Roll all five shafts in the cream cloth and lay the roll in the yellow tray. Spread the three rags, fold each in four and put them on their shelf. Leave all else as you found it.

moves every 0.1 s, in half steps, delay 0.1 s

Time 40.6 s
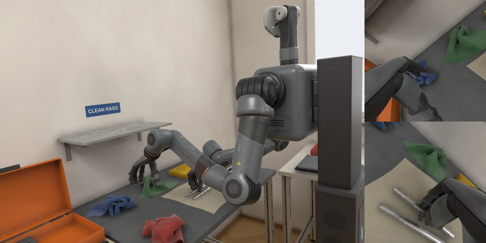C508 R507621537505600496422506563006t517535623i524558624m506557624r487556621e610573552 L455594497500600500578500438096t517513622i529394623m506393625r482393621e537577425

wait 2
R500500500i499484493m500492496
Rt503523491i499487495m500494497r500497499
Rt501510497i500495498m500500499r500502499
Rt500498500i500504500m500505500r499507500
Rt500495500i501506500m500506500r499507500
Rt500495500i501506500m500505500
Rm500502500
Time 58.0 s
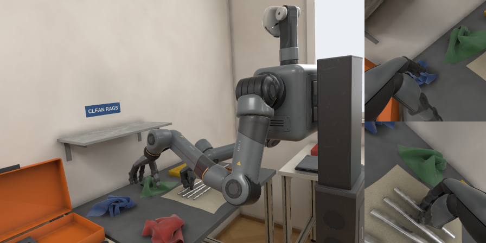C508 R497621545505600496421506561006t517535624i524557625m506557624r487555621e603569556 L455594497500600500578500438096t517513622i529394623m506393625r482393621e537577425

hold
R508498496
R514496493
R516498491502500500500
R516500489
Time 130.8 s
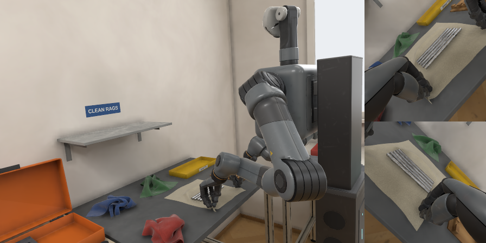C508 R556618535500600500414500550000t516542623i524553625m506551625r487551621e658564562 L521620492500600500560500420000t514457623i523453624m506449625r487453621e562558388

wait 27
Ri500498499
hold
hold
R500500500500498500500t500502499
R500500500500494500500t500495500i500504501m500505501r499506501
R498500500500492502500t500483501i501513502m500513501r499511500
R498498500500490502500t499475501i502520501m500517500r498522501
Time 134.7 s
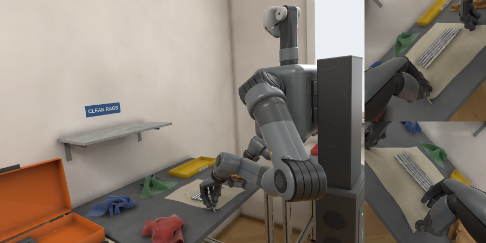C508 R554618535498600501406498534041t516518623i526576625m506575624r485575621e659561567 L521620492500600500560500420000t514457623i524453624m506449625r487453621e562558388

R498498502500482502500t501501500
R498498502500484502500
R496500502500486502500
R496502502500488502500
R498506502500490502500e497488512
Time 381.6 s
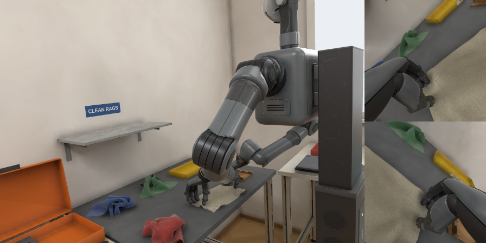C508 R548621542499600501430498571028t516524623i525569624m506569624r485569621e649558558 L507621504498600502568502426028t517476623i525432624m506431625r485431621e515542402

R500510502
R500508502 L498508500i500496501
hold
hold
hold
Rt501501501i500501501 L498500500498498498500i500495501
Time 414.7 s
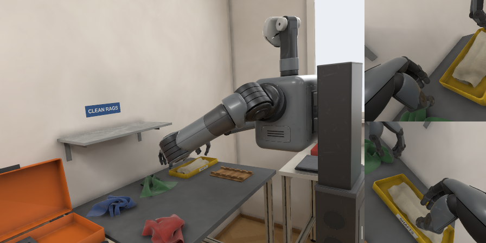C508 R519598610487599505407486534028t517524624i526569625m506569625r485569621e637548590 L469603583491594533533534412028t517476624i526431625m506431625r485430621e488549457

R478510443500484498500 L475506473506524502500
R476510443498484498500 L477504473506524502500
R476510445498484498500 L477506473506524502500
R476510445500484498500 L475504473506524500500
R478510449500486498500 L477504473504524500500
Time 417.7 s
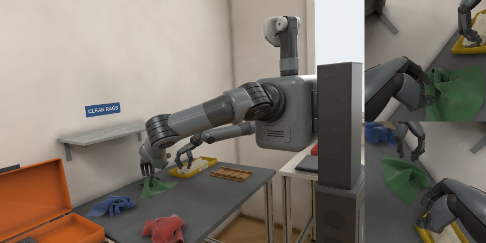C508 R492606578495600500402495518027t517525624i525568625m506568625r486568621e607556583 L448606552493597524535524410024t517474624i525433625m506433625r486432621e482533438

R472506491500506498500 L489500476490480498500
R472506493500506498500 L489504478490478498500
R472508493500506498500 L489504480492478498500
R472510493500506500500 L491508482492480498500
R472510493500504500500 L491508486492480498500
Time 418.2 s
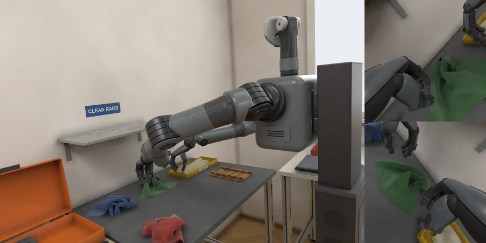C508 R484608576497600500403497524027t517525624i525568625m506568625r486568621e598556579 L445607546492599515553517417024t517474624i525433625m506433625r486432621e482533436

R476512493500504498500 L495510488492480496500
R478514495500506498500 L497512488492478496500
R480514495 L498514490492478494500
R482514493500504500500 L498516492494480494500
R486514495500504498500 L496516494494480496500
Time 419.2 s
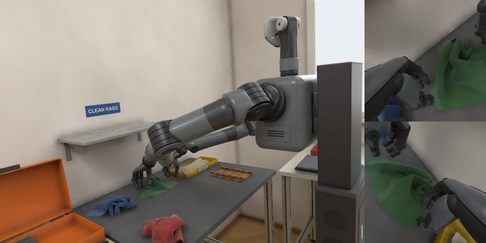C508 R474615573500600500405500530027t517525624i525568625m506568625r486568621e588557571 L443614540499600501581502441024t517474624i525433625m506433625r486432621e483538441

L498504498498496500500
hold
L502500500500500500500
hold
R500502500 L500502498
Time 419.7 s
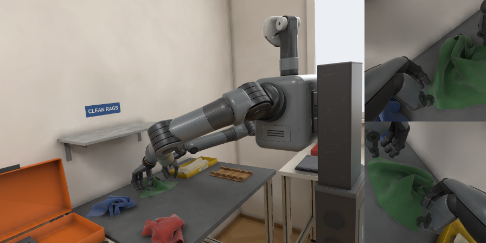C508 R474616573500600500405500531027t517525624i525568625m506568625r486568621e587556570 L443615540499600500583501444024t517474624i525433625m506433625r486432621e483537442

R500512500 L500512498
R498522498 L498524496
R498526498 L500530496
R498524500 L500528494
R500514500 L500516496
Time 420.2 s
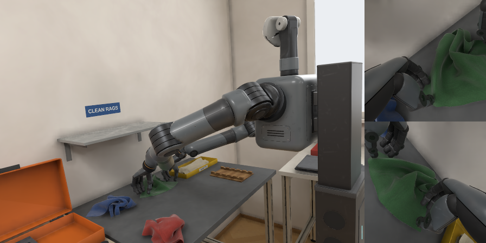C508 R473621573500600500405500531027t517525624i525568625m506568625r486568621e586558568 L443621539499600500583501444024t517474624i525433625m506433625r486432621e484541442

hold
hold
hold
R500502500
R500508500 L500508500
R500514500 L500514500
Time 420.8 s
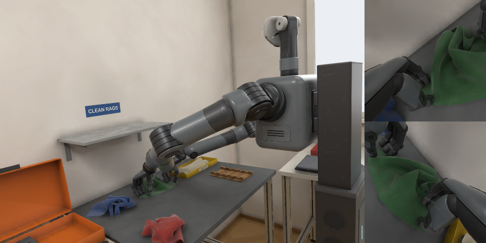C508 R473622573500600500405500531027t517525624i525568625m506568625r486568621e586558567 L443622539499600500583501444024t517474624i525433625m506433625r486432621e484541442

R502516500 L500514500
L500516500
R500514502 L500514500
hold
hold
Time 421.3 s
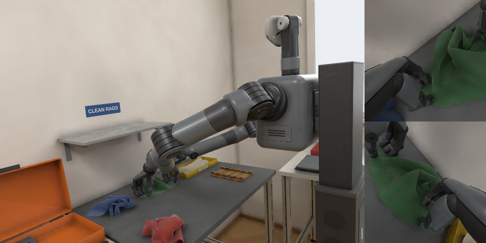C508 R474622572500600500405500531026t516526623i525568624m506568625r486568621e586558567 L443622539499600501583501444024t517473624i525433625m506433625r486432621e484542442

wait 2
R500512502t500504500i500496500m500495500r500494500 Lt500495500i499505500m500505500r500506500
hold
Rt501504500i500495500m500495500r501494500 Lt500494500i499506500m500505500r501506500
Rt501505500i500495500m500495500r501494500 Lt501494500i499506500m500505500r501506500
Ri500495500m500495500r501494500 L498512498t501494500i499506500m500505500r501506500
R498514502498500498500t500505500i500495500m500495500r501494500 Lt501494500i499506500m500505500r501506500
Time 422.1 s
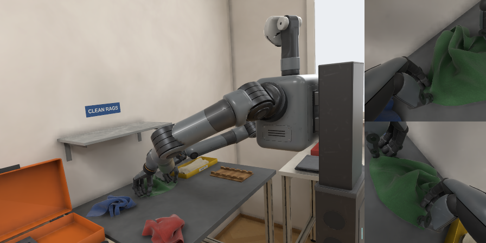C508 R474622572500600500405500531015t516530624i525562625m506561625r486559621e586558567 L443622539499600501583501444011t516468624i525441625m506440625r486441621e484542442

Rt500505500i500495500m500495500r501494500 Lt500494500i499506500m500505500r501506500
Rt500505500i500495500m500495500r501494499 Lt500494500i499506500m500505500r501506500
R500512502t501506500i500495500m500495500r501494499 L500514498t500493499i499507499m500505500r501506499
Rt501506500i500495500m500495500r500495500 Lt500493499m500505500r500505499
Rt501507500i499495500m500495500 Lt500493500i500504499m500506500
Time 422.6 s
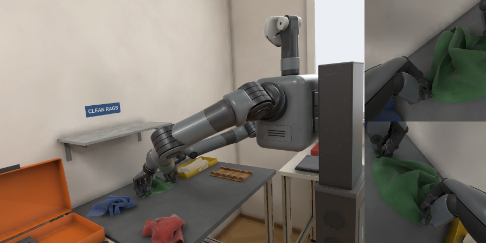C508 R474622572500600499405501530002t516535624i524554625m506553625r487550621e585558567 L443622539499600501583502444000t516461624i524449625m506447625r487451621e484542442

Rt501504499i499494499m500495499 L498514500t501492498i500504499m500502499
Rt501509497m500497498 Lt502479492i499512495m500507496
Rt503522492i499489495m500493496 Lt504468485i499518492m500510495
Rt504533486i499483492m500490495 Lt505465483i498519491m500512495
Rt505536484i499482492m500489495 L498512498m500512494
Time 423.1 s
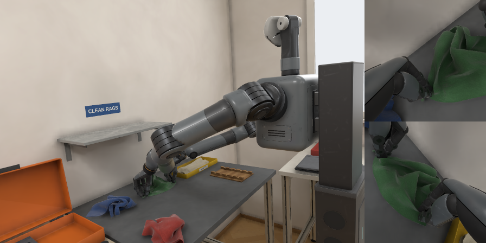C508 R473622572500600499405500530000t516536624i524550625m506551625r487548621e585558567 L443622539499600501583501444000t516459625i524453624m506448625r487453621e484542443

hold
Ri498481491
hold
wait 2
R508498500500504498500 L508498492
R520486495500508498500 L521486487498500496500
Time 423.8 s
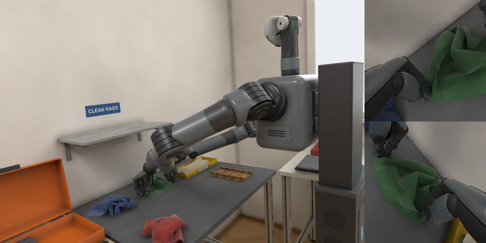C508 R474622572501600499405501532000t516537624i524550625m506552626r487548621e586558567 L444622538499600500583501444000t515459624i523453624m506448625r487453621e484542441

R539476486502512500500m500488494 L537476480500502496500
R557472476502516500500 L555470472500504498500
R565476471500518500500 L565474467
R567482471500518500500 L568482465498502500500
R563482473500516500500 L563484467498504500500e502480462
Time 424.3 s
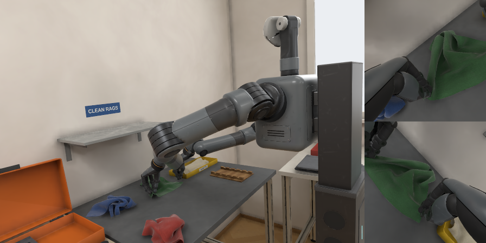C508 R491615566500600500412500547000t515544622i524549624m506550625r487548621e600564572 L460615530500600500581499442000t515459624i523453624m506449625r487453621e484538430

R559474474500516498500 L559476468
R553458478500514498500t503507498i500497498m500499498r500504500e534504511 L553460472500504498500
R543444484500512500500e523496515 L545446476
R530436489500508500500t503510496i500494497m500497498e511492512 L533438483
R520430493500506498500t503512495m500496498e499488512 L520432491498502500500
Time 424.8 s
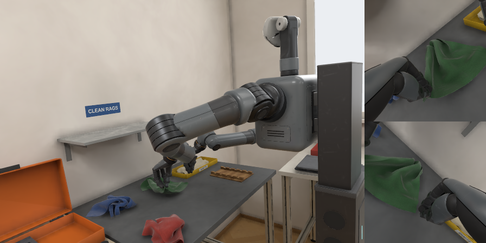C508 R502603562500600500417499556000t515544623i524551625m506551625r487551621e609566575 L472604524501600500580500440000t515459624i523453624m506449625r487453621e485529421

R512426497500504498500t502507497i500495498m500497499 L512426495
R508426498500504498500t501500499i500499499m500499499 L508426496
R508426496498504498500i500499500m500500499 L508426496500502500500
R508426496t501500500i500499500 L508424496
R510426498500502500500t501501500i500499500m500500501 L508426494
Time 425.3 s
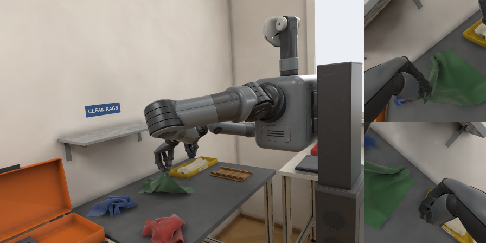C508 R505581561500600500419500559000t515542622i524552625m506552624r487552621e606562578 L475581522500600500579500439000t515459624i523453624m506448625r487453621e485518417

R510426498500504500500m500500501 L508426496
R508426498500504500500m500499500e478474511 L506424496
R508426496500504500500t501501499 L508426496500502498500
R510428498 L508428496e508458494
R510432498500502498500 L508430496498502500500
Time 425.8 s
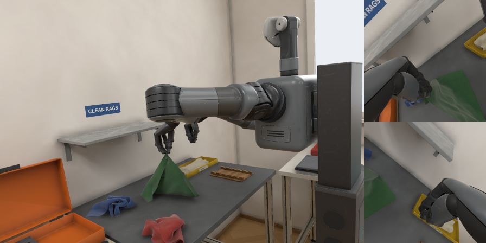C508 R508563560500600500421500561000t515542622i524552625m506551625r487552621e601556580 L477563521501600500579499438000t515459624i523453624m506448625r487453621e487508414

R506446498500504498500 L504444498
R504464498 L504462498
R502482500 L500480500
R500494500 L500494500
hold
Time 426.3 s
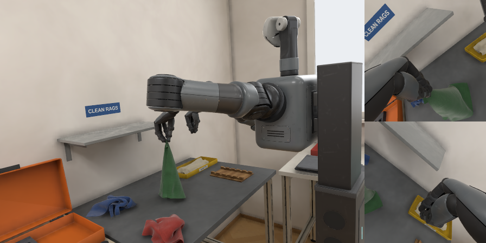C508 R509554560501600500422501563000t515542622i524552625m506551625r487552621e597553580 L477554521501600499578499438000t515459624i523453624m506448625r487453621e488504414

hold
hold
hold
hold
hold
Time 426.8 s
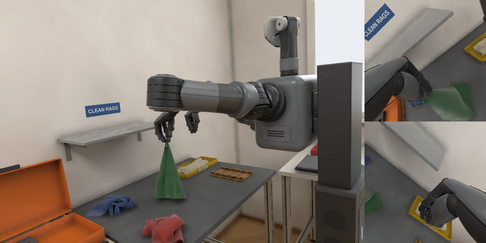C508 R509554560501600500422501563000t515542622i524552625m506551625r487552621e597553580 L478554521501600499578499438000t515459624i523453624m506448625r487453621e488504414

hold
hold
hold
hold
Rm500499500
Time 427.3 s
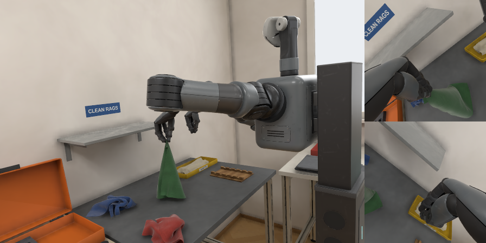C508 R509554560501600500422501563000t515542622i524552625m506551625r487552621e597553580 L478554521501600499578499438000t515459624i523453624m506448625r487453621e488504414

hold
hold
Rm500499499
hold
hold
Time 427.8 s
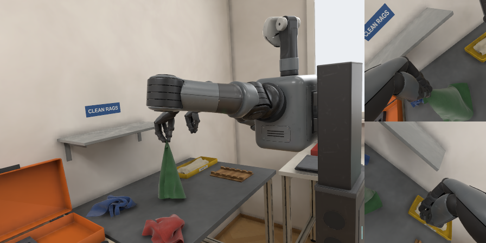C508 R509554560501600500422501563000t516542622i524552625m506551624r487552621e597553580 L478554521501600499578499438000t515459624i523453624m506448625r487453621e488504414

hold
hold
hold
hold
hold
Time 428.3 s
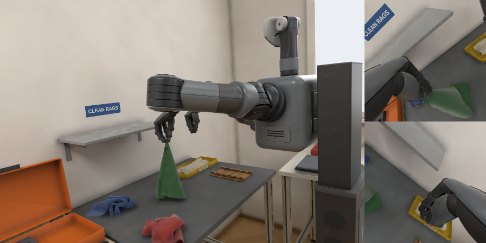C508 R509554560501600500422501563000t516542622i524552625m506551624r487552621e597553580 L478554521501600499578499438000t515459624i523453624m506448625r487453621e488504414

hold
hold
hold
hold
hold
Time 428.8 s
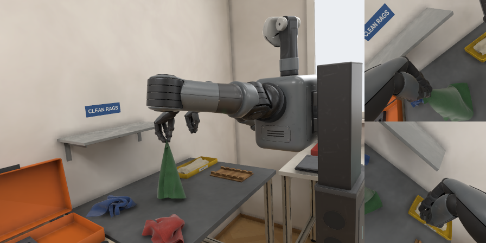C508 R509554560501600500422501563000t516542622i524552625m506551624r487552621e597553580 L478554521501600499578499438000t515459624i523453624m506448625r487453621e488504414

hold
hold
hold
hold
hold
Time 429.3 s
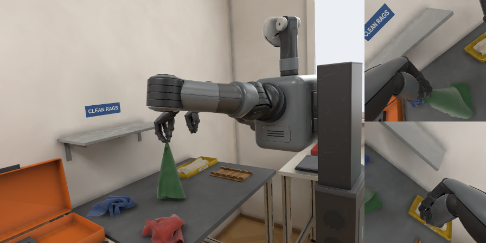C508 R509554560501600500422501563000t516542622i524552625m506551624r487552621e597553580 L478554521501600499578499438000t515459624i523453624m506448625r487453621e488504414

hold
hold
hold
hold
hold
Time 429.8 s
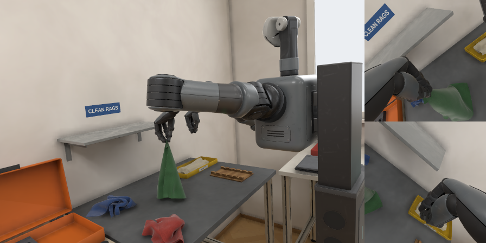C508 R509554560501600500422501563000t516542622i524552625m506551624r487552621e597553580 L478554521501600499578499438000t515459624i523453624m506448625r487453621e488504414

hold
hold
hold
hold
hold
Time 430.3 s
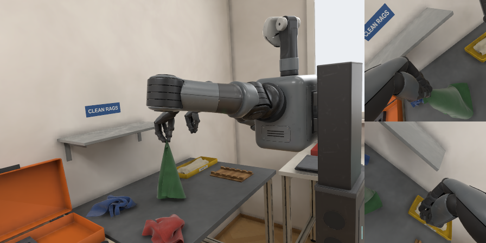C508 R509554560501600500422501563000t516542622i524552625m506551624r487552621e597553580 L478554521501600499578499438000t515459624i523453624m506448625r487453621e488504414

hold
hold
hold
hold
hold
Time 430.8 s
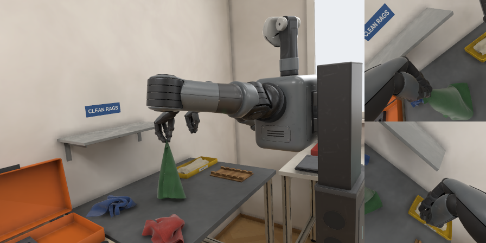C508 R509554560501600500422501563000t516542622i524552625m506551624r487552621e597553580 L478554521501600499578499438000t515459624i523453624m506448625r487453621e488504414

hold
hold
hold
hold
hold
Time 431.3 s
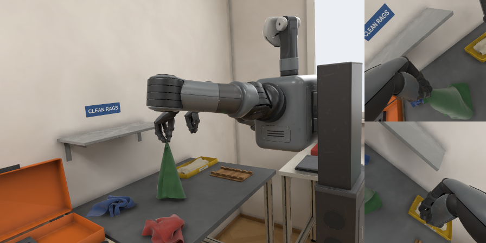C508 R509554560501600500422501563000t516542622i524552625m506551624r487552621e597553580 L478554521501600499578499438000t515459624i523453624m506448625r487453621e488504414

hold
hold
hold
hold
hold
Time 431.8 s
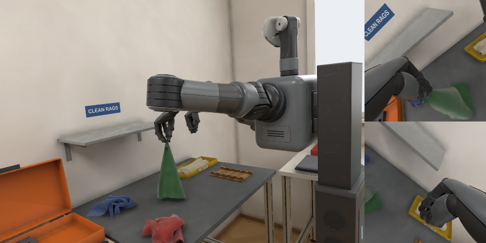C508 R509554560501600500422501563000t516542622i524552625m506551624r487552621e597553580 L478554521501600499578499438000t515459624i523453624m506448625r487453621e488504414

hold
hold
hold
hold
hold
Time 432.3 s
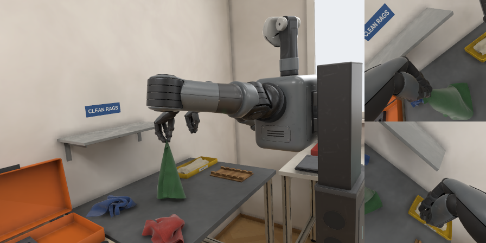C508 R509554560501600500422501563000t516542622i524552625m506551624r487552621e597553580 L478554521501600499578499438000t515459624i523453624m506448625r487453621e488504414

hold
hold
hold
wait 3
R500490500e502490500 L500492500e500490498
R500476500e502476500 L500476500e500474498
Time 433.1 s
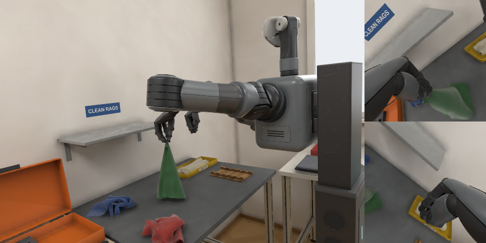C508 R509553560501600500422501563000t516542622i524552625m506551624r487552621e597552580 L477553521501600499578499438000t515459624i523453624m506448625r487453621e488503414

R502462500e502462500 L500460500e500460500
R502452498e500454502 L502450500e500454500
R502444498e496450502 L502444500e502452498
R500450500e496456500 L500450500e502456498
R500460500e500462500 L500460500e500460498
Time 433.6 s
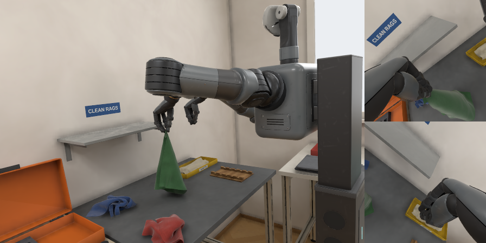C508 R509540560501600500422501563000t516542622i524552625m506551624r487552621e596540581 L478540521501600499578499438000t515459624i523453624m506448625r487453621e488491414

R500462502e502462500 L500462500e500462500
R500460500e502460500 L500460500e500460500
R500460500t501502500e502460500 L500458500e500458500
R500466500e504462500 L502466500e500462500
R500478500e506472500 L502480500e500472500
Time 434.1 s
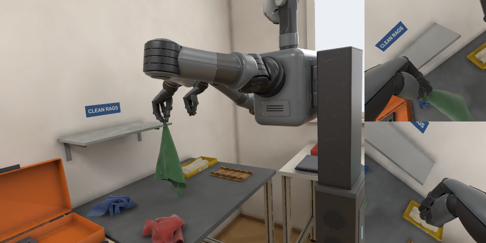C508 R509529560501600500422501563000t516542622i524552625m506551624r487552621e597529581 L478529521501600499578499438000t515459624i523453624m506448625r487453621e488480414

L500494500
R500500500
hold
hold
hold
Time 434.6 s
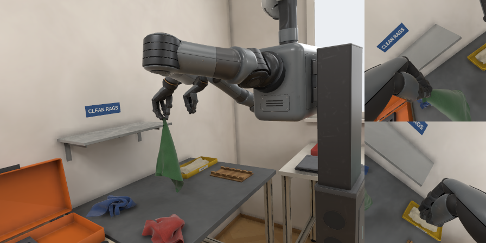C508 R509529560501600500422501563000t516542622i524552625m506551624r487552621e597528581 L477529521501600499578499438000t515459624i523453624m506448625r487453621e488479414

hold
hold
hold
R500500500
hold
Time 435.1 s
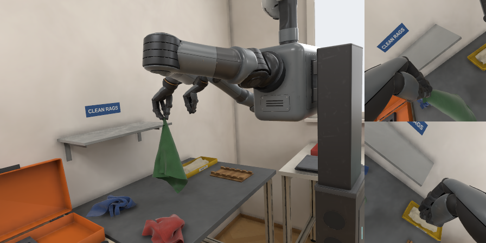C508 R509529560501600500422501563000t516542622i524552625m506551624r487552621e597528581 L477529521501600499578499438000t515459624i523453624m506448625r487453621e488478414

hold
hold
hold
hold
hold
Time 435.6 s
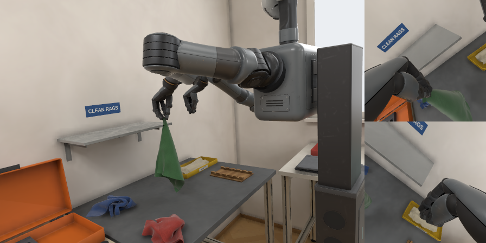C508 R509529560501600500422501563000t516542622i524552625m506551624r487552621e597528581 L477529521501600499578499438000t515459624i523453624m506448625r487453621e488478414

hold
hold
hold
hold
hold
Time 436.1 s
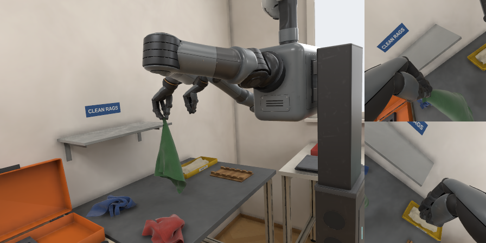C508 R509529560501600500422501563000t516542622i524552625m506551624r487552621e597528581 L477529521501600499578499438000t515459624i523453624m506448625r487453621e488478414

hold
Rt500501499
hold
hold
hold
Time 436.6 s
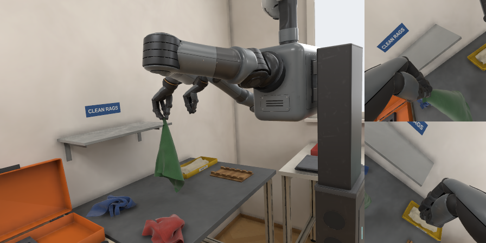C508 R509529560501600500422501563000t515541622i524552625m506551624r487552621e597528581 L477529521501600499578499438000t515459624i523453624m506448625r487453621e488478414

hold
hold
hold
hold
hold
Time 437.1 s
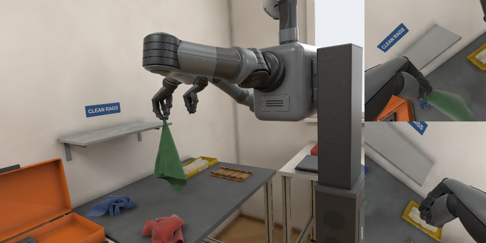C508 R509529560501600500422501563000t515541622i524552625m506551624r487552621e597528581 L477529521501600499578499438000t515459624i523453624m506448625r487453621e488478414

hold
hold
Rt500502500
hold
hold
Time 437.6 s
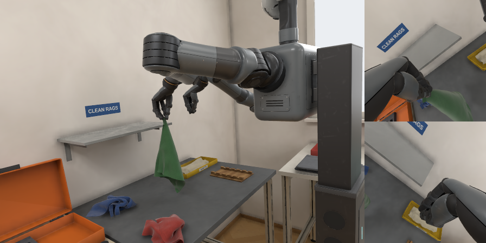C508 R509529560501600500422501563000t515542622i524552625m506551624r487552621e597528581 L477529521501600499578499438000t515459624i523453624m506448625r487453621e488478414

hold
hold
hold
Ri500498499
hold
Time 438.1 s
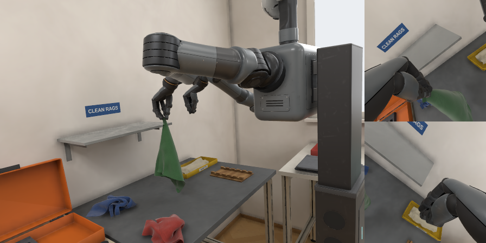C508 R509529560501600500422501563000t515542622i524552625m506551624r487552621e597528581 L477529521501600499578499438000t515459624i523453624m506448625r487453621e488478414

hold
hold
hold
hold
Ri500499500
